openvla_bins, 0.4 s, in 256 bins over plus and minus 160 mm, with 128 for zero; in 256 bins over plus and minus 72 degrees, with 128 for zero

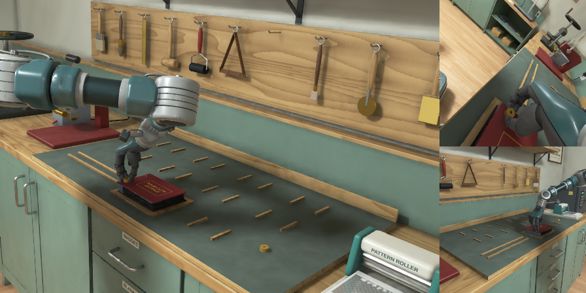R -276 92 1417, -7 95 32, -77 -25 58, 13, tips 14 34 124, 24 61 125, 6 62 125, -10 41 58, -21 41 52. Base. Camera 612, 6 -95 -31

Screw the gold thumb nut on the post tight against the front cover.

127 127 126 126 170 142 0 129 128 128 128 128 128 128 128 128 127 129 127 128 129 127 128 128 128
